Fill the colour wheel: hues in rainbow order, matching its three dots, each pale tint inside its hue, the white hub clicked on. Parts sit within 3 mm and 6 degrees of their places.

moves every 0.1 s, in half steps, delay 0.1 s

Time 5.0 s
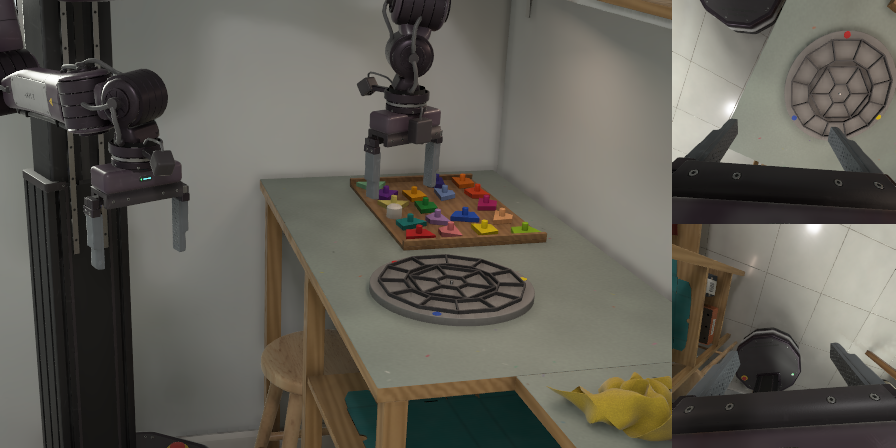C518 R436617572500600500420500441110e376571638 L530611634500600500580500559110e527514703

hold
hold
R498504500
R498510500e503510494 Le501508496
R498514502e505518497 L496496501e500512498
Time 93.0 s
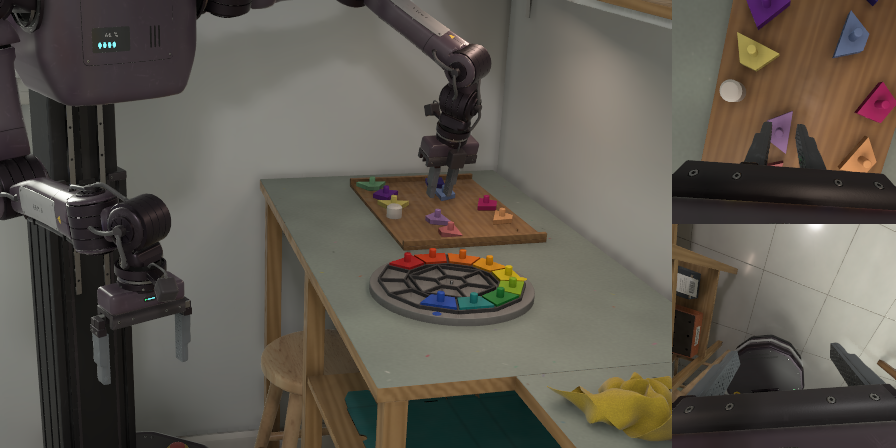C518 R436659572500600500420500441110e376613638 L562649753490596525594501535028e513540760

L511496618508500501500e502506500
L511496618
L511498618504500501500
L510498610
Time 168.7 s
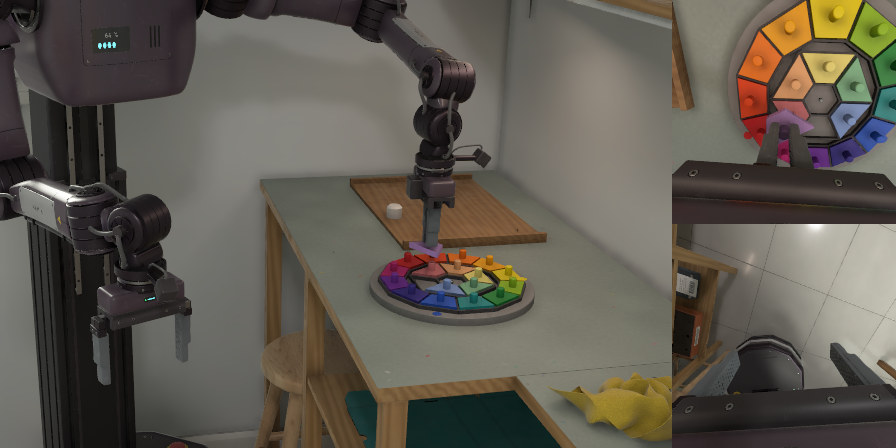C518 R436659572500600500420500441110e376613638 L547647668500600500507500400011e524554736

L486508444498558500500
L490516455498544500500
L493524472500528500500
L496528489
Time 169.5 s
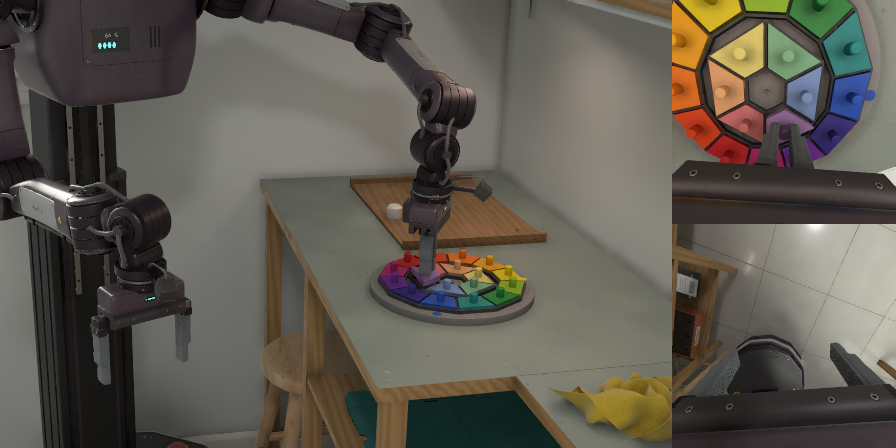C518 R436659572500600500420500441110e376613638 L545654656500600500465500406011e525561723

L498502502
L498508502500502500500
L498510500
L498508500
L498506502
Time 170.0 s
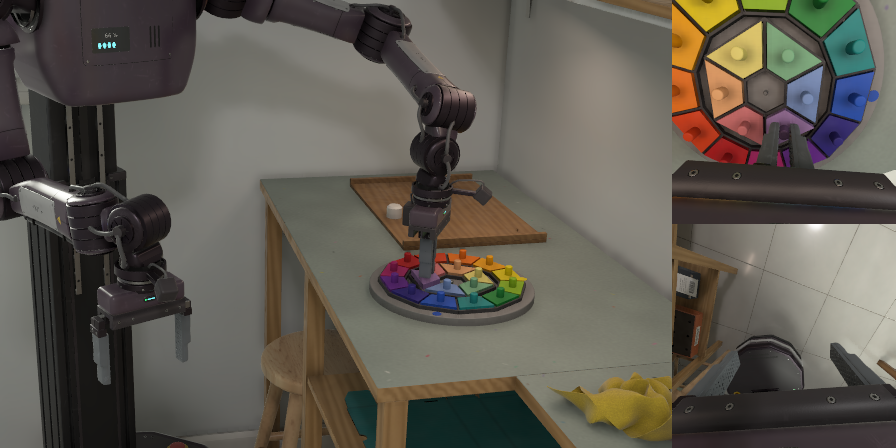C518 R436659572500600500420500441110e376613638 L545656656500600500464500407011e525562722

L498506502
hold
hold
hold
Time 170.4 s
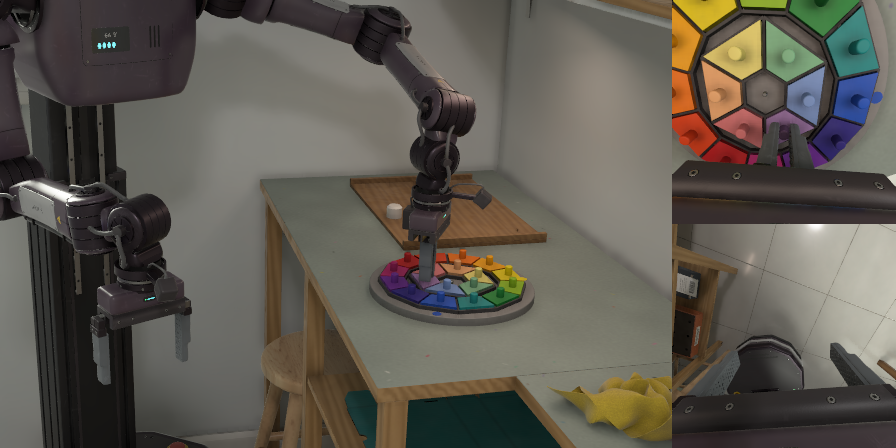C518 R436659572500600500420500441110e376613638 L545657656500600500464500407011e525562722

hold
L498500500500500500517
hold
hold
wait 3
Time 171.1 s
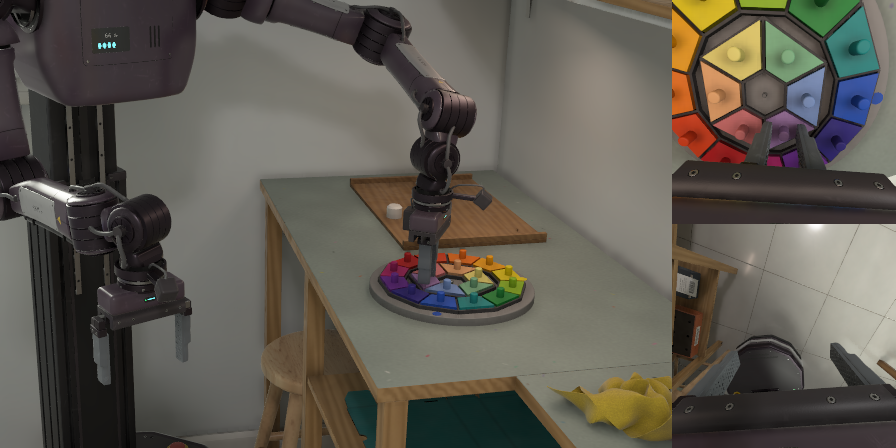C518 R436659572500600500420500441110e376613638 L545658656500600500464500407028e525562722

L495484503
L497462506
L497454526
L493464560
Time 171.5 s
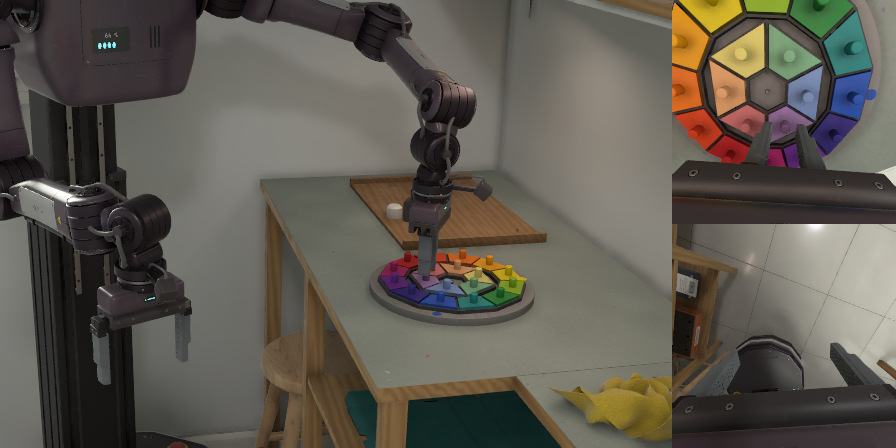C518 R436659572500600500420500441110e376613638 L545652657500600500464500407028e525561723

L491478592500500500518
L489490612
L490496620
L490498620
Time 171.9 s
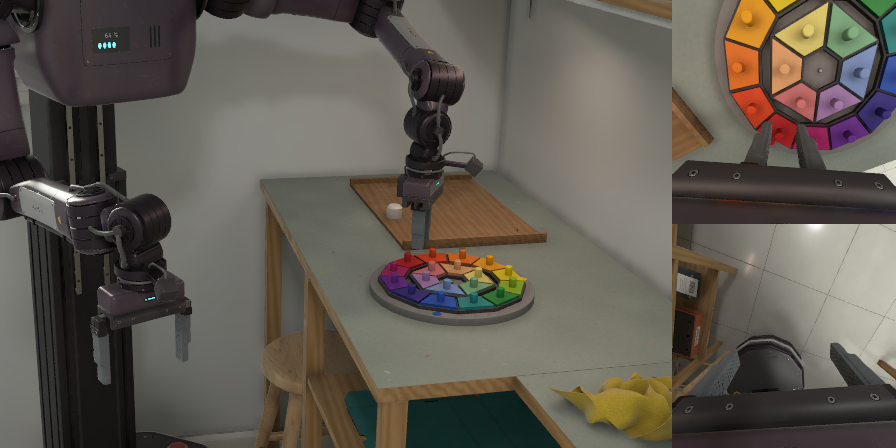C518 R436659572500600500420500441110e376613638 L543649678500600500464500407028e523553740

L490498620
L488498620
L488498620
L490498620e457442545
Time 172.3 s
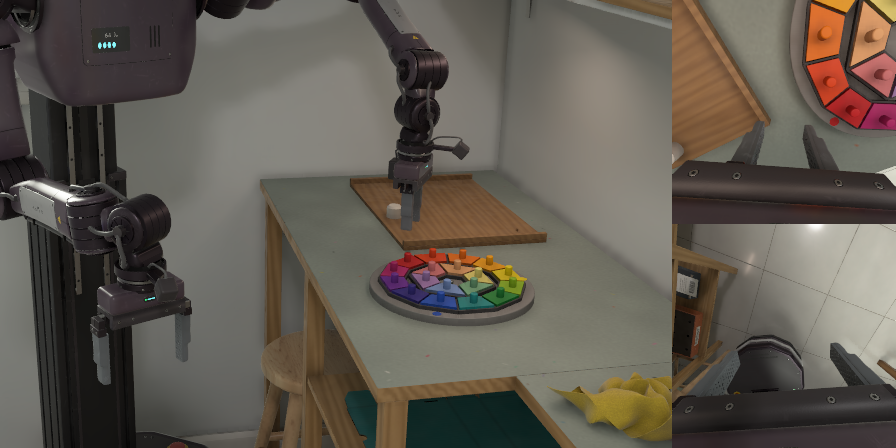C518 R436659572500600500420500441110e376613638 L542649705500600500464500407046e514538757

L490498620e456444539
L490498618e460450529
L489498612e465458522
L492498598
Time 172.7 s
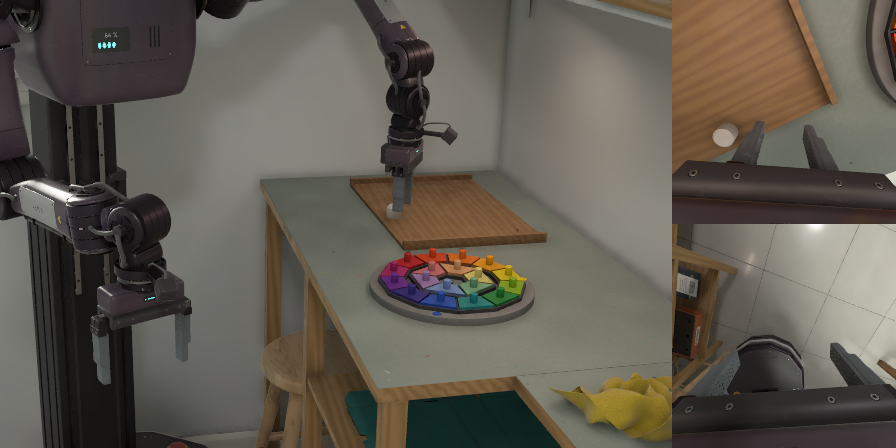C518 R436659572500600500420500441110e376613638 L540649732500600500464500407046e505524766

L492500586
L493504572
L494508554
L495514536
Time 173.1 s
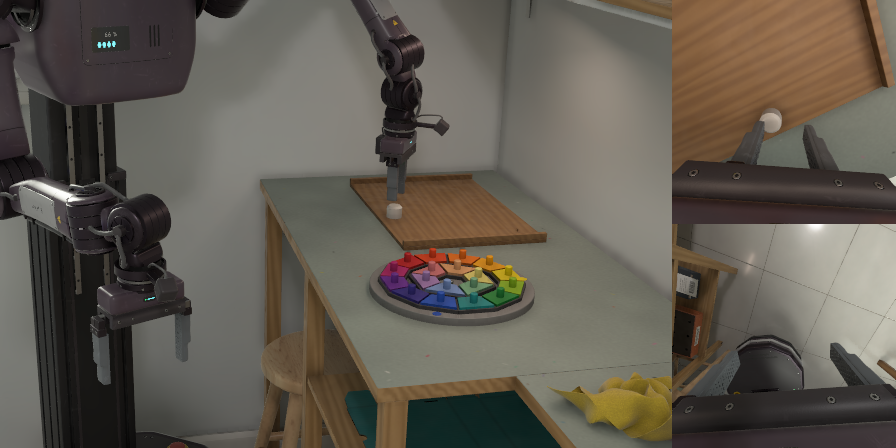C518 R436659572500600500420500441110e376613637 L539650750500600500464500407046e500518768

L496512520
hold
L498500502
hold
hold
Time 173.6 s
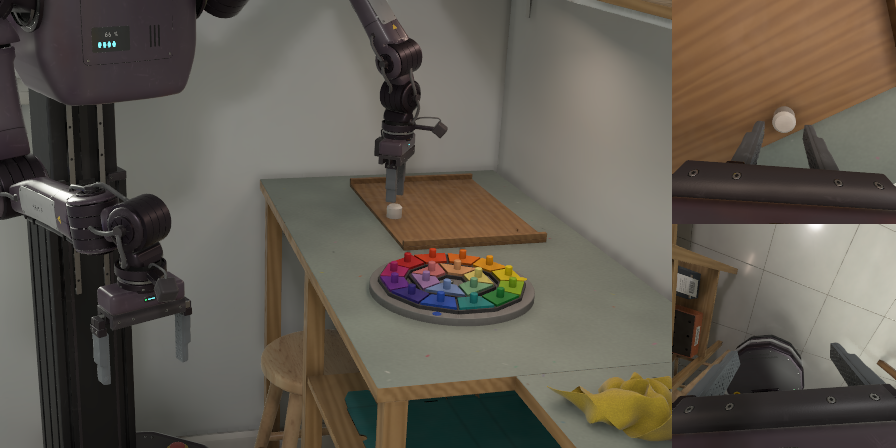C518 R436659572500600500420500441110e376613637 L539652753500600500464500407046e500519768

L498512500
L500526500
L500526500
L498518500
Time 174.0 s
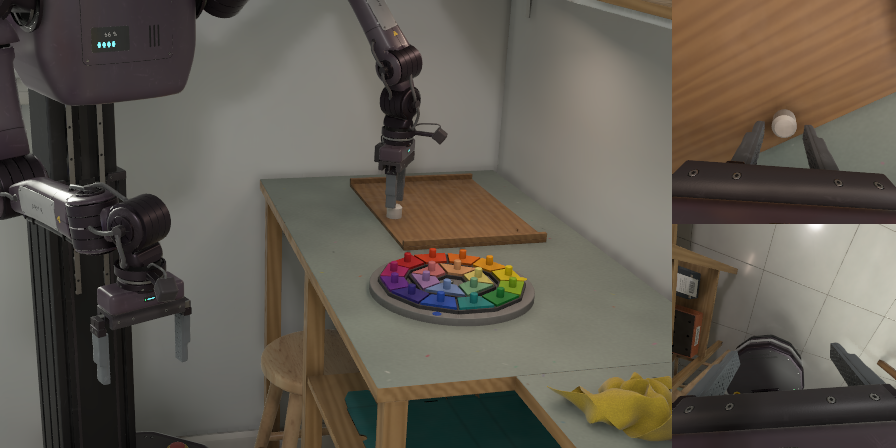C518 R436659572500600500420500441110e376613637 L539656753500600500464500407046e502521767

L496512501
L498506502500500498460
L498500500500500498460
L498498500500500500460
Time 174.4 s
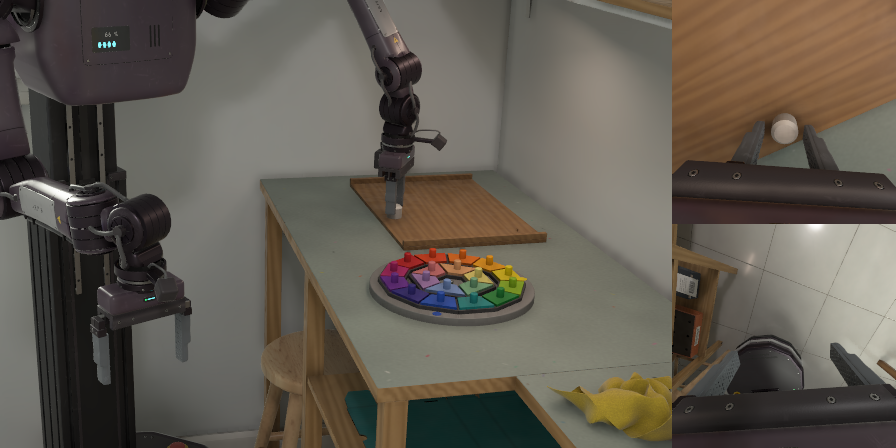C518 R436659572500600500420500441110e376613637 L539658753500600500464500407046e504523767

hold
L498498500498500500460
L498498500500500500469
L498494500
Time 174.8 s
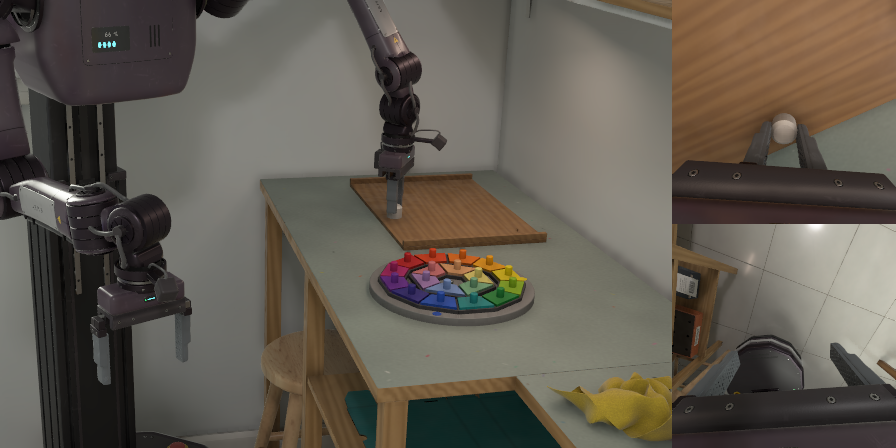C518 R436659572500600500420500441110e376613637 L539658753500600500464500407030e503523767

L498474500
L499452494
L502446466e480482510
L508452432
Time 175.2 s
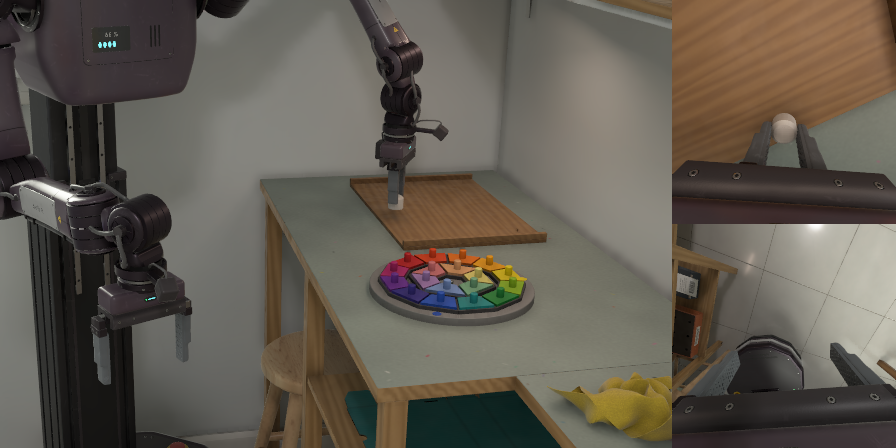C518 R436659572500600500420500441110e376613637 L539652752500600501464500407029e501519768

L516472403
L522492384
L521500378
L521498378
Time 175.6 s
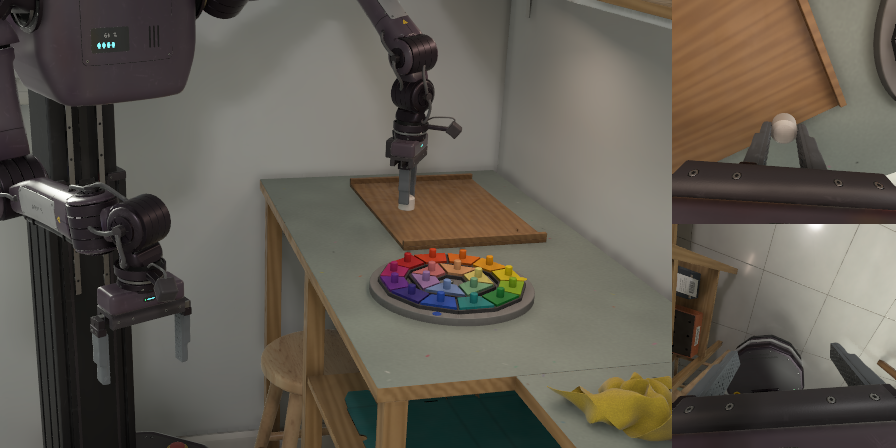C518 R436659572500600500420500441110e376613637 L544647729500600500464500407029e504523766

L521498378
L521498376
L519498377
L519498377
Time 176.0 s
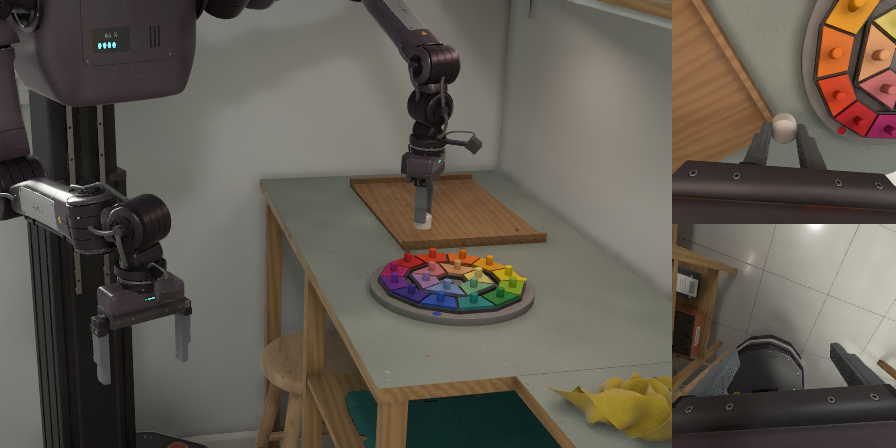C518 R436659572500600500420500441110e376613638 L549647701500600500464500407029e514537757

L521498378
L520498380e536558403
L516498391e528544405
L516500403
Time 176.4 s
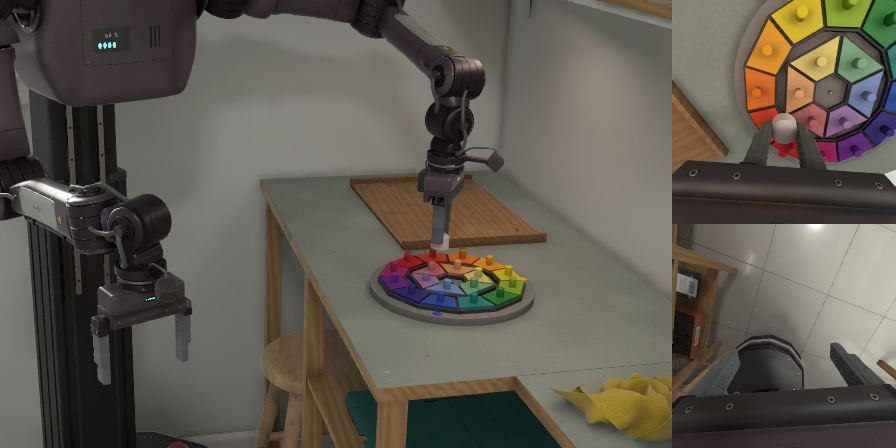C518 R436659572500600500420500441110e376613638 L554647674499600500464500407029e523553739

L510510425
L508518445
L504526470
L499528492
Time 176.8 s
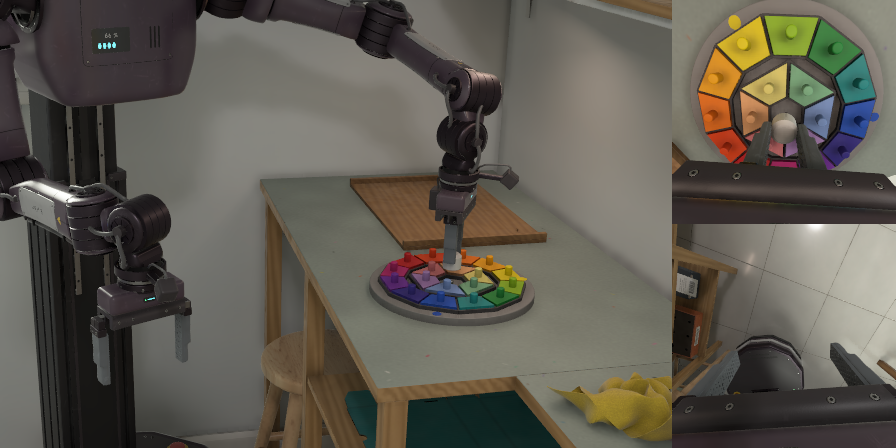C518 R436659572500600500420500441110e376613638 L556650658499600500464500407029e526560723

L498518502
hold
hold
hold
L496502501
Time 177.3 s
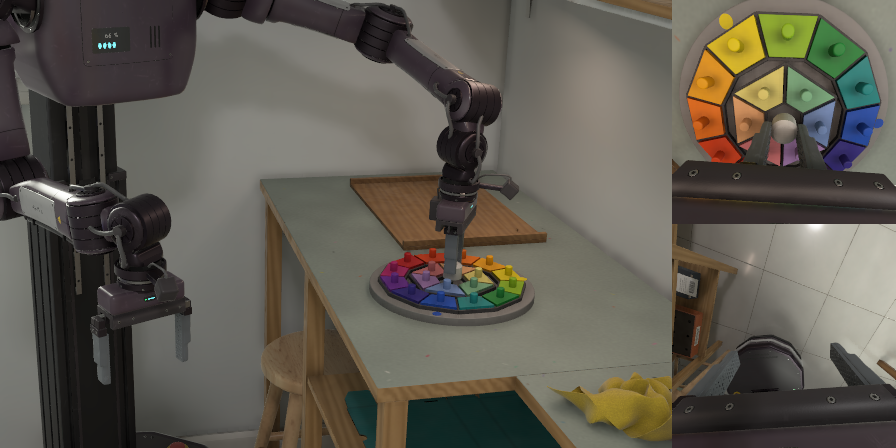C518 R436659572500600500420500441110e376613638 L556654658500600500464500407029e525561721

L496506501
L498508502
L498510502
L496512501
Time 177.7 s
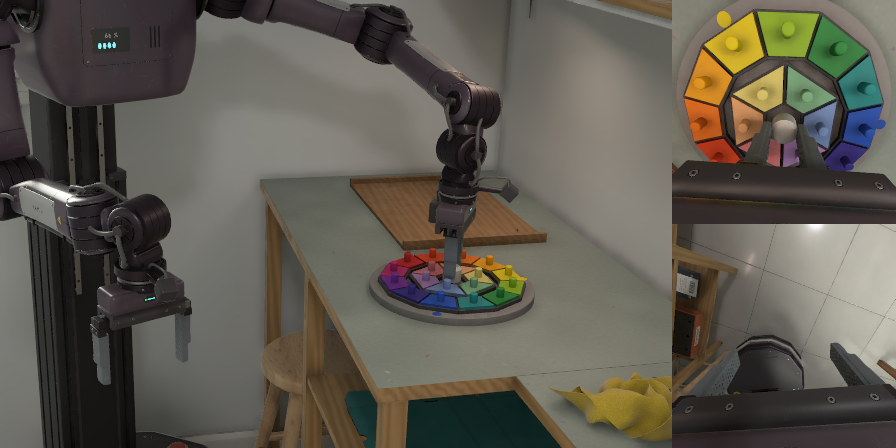C518 R436659572500600500420500441110e376613638 L556655658500600500464500407029e525562721

L496512501
L498508500
L498512502
L498514502
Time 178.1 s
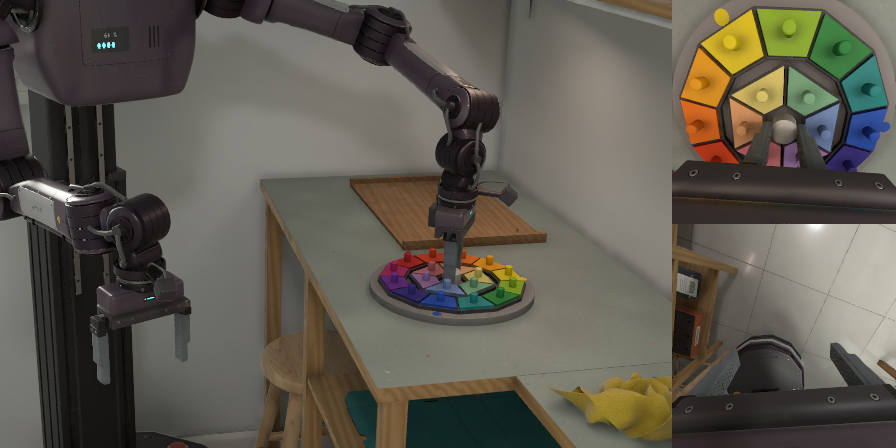C518 R436659572500600500420500441110e376613638 L556657658500600500464500407029e525563720

L496516501
L496516501500500500500
hold
hold
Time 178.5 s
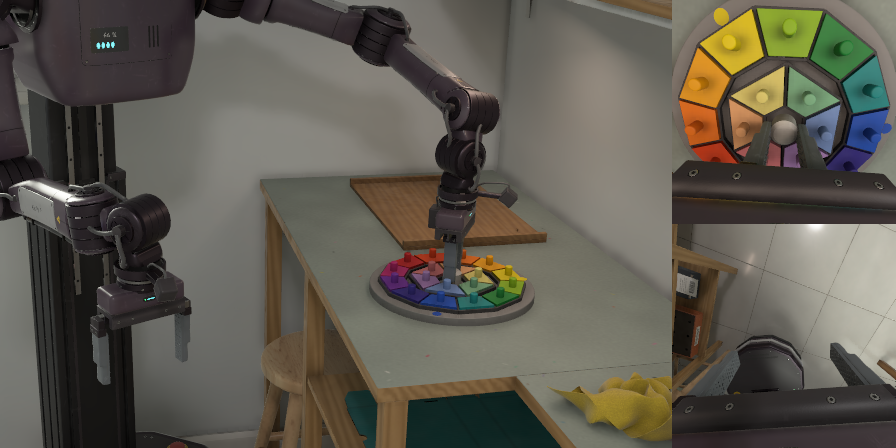C518 R436659572500600500420500441110e376613638 L556657658500600500465500406029e525563720

L496502501
L496494501
L496492501
hold
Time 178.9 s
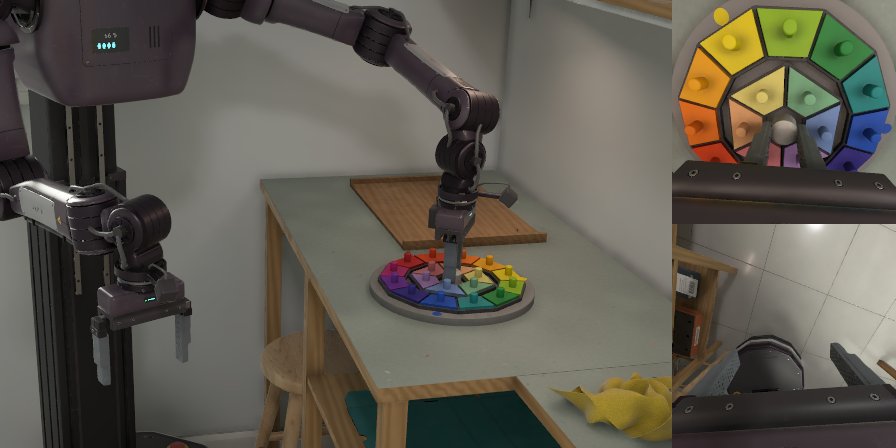C518 R436660572500600500420500441110e376613638 L556657658500600500465500406029e525563720

hold
L496496501
L496496501500500500500
hold
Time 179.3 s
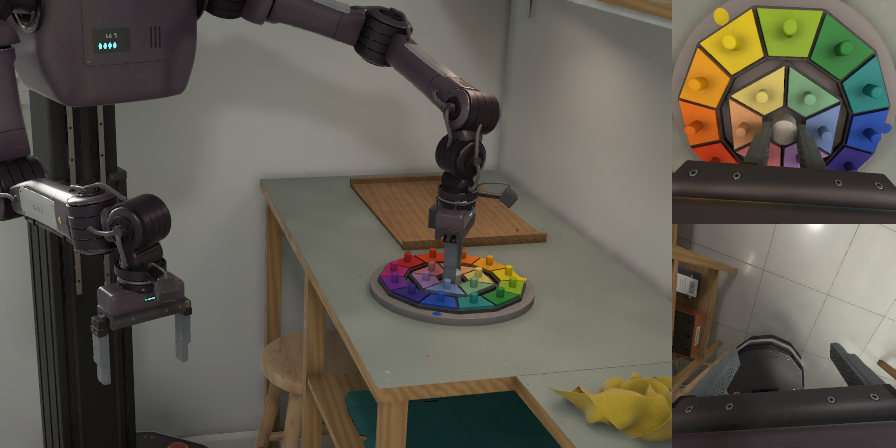C518 R436659572500600500420500441110e376613638 L556657658500600500465500406029e525563721

hold
L496496501500500500510
L496496501500500500508
hold
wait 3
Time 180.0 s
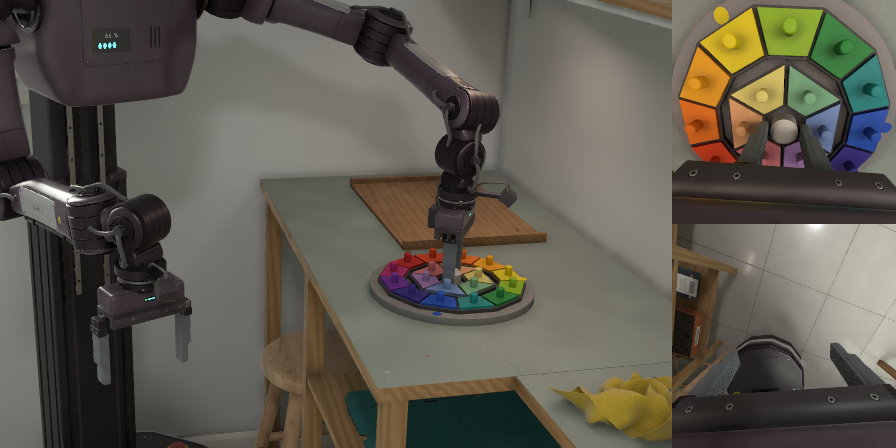C518 R436659572500600500420500441110e376613638 L556657659500600500465500406037e525563721

L498488502
L498466500
L498440500500502500540
L494422499500502500540e509462508
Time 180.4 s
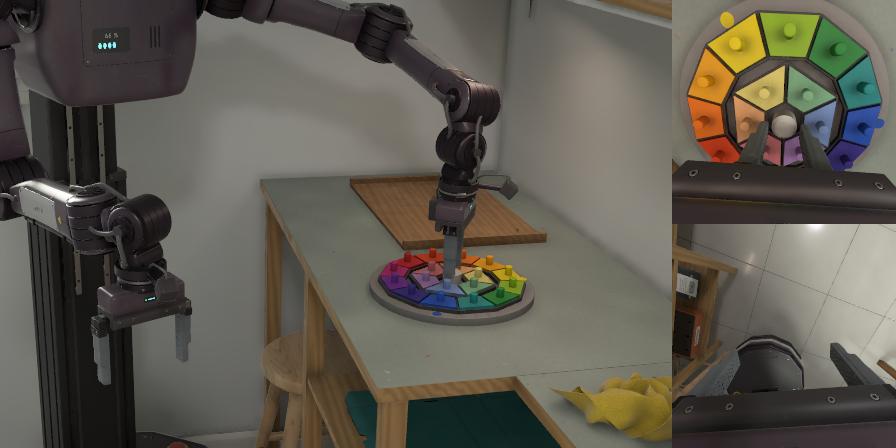C518 R436659572500600500420500441110e376613638 L556652658500600500465500406037e525561721

L485410493500500500540e511446504
L465406481500498500540e513440494
L441420469500500500540e511452486
L418454458502500500540e507472473
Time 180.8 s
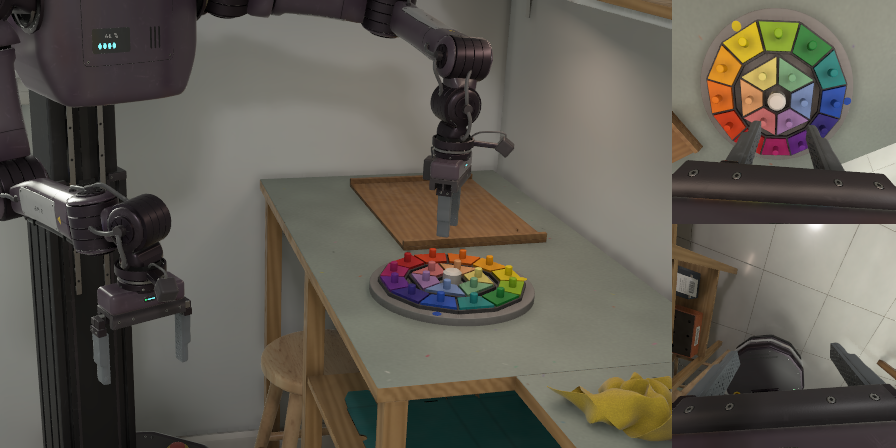C518 R436659572500600500420500441110e376614638 L551633655500600499465500406061e528550724

L408482450502500500540e505484460
L411494451500500500533e504482454
Re503498496 L423498457e504474456
L435500468e504472458
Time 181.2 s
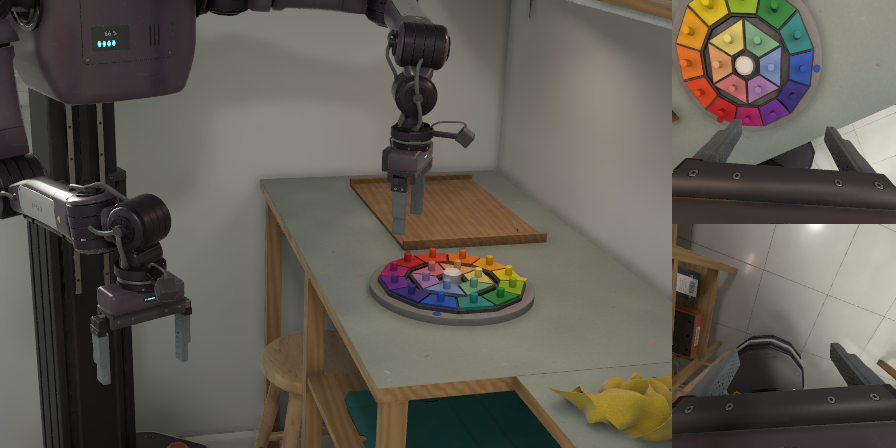C518 R436659572500600500420500441110e376613638 L532629645501600500464500407107e529545717

Re507504497 L448498474e501476462
L461496479e500478467
Re501496494 L472498487e498486475
Le500494488
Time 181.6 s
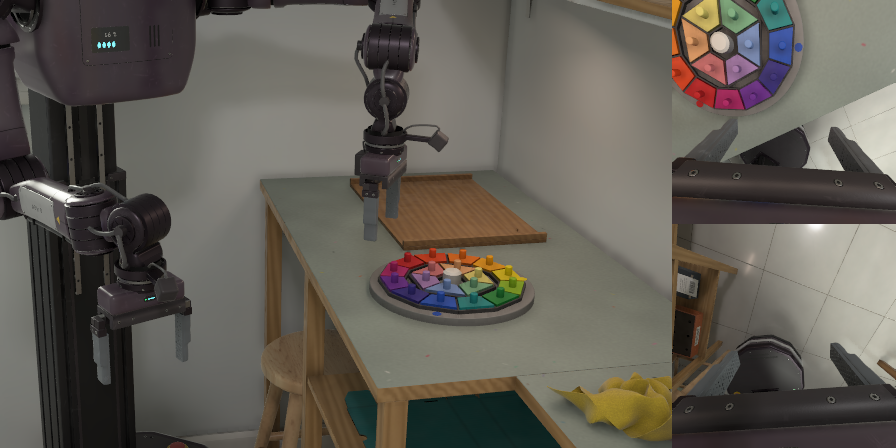C518 R436659572500600500420500441110e376613638 L522629639501600500465500407110e529539710

hold
hold
hold
hold
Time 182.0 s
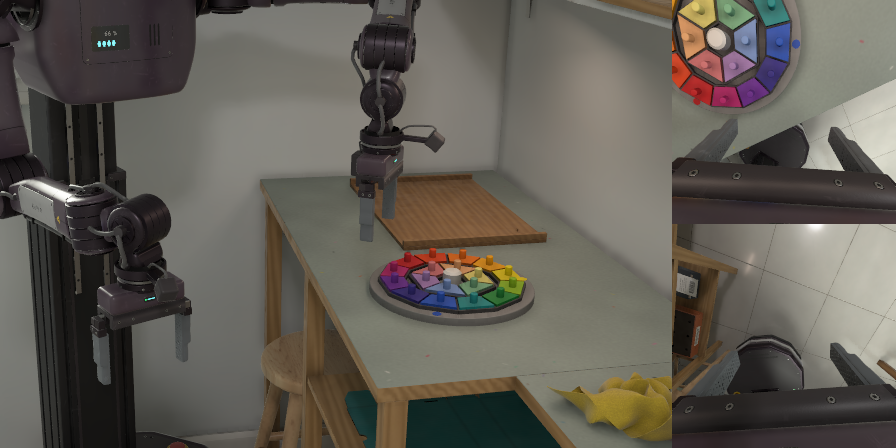C518 R436659572500600500420500441110e376613638 L521629639500600500464500407110e529538709

hold
hold
hold
hold
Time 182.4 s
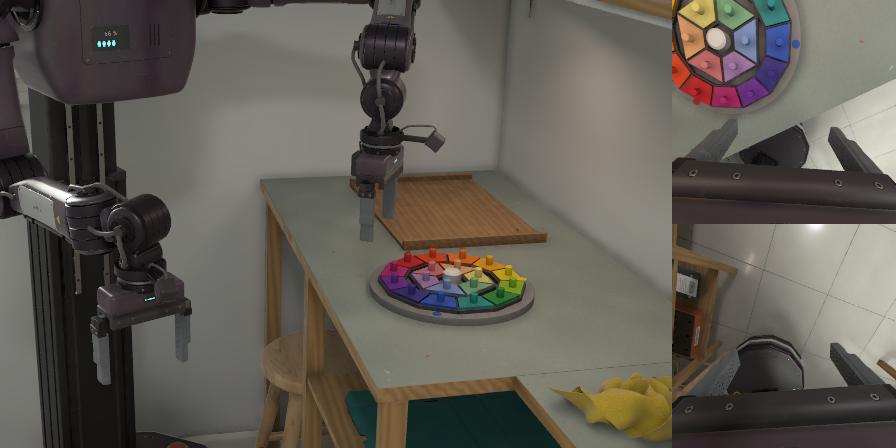C518 R436659572500600500420500441110e376613638 L521629639500600500464500407110e529538709

hold
hold
hold
hold
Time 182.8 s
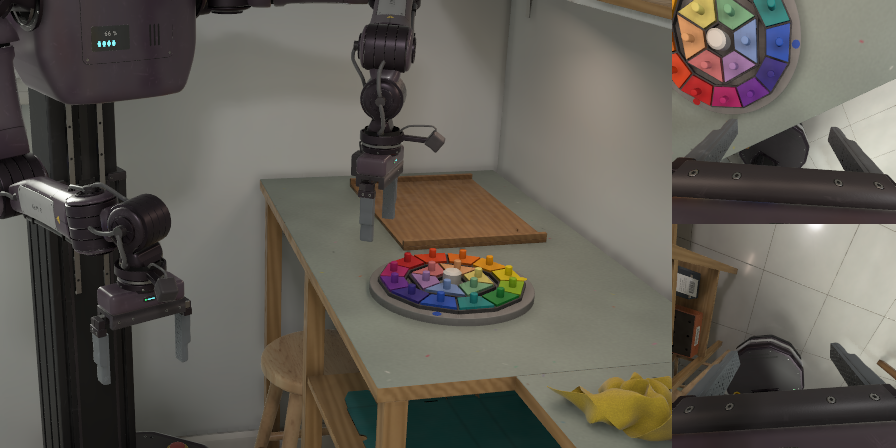C518 R436659572500600500420500441110e376613638 L521629639500600500464500407110e529538709

done
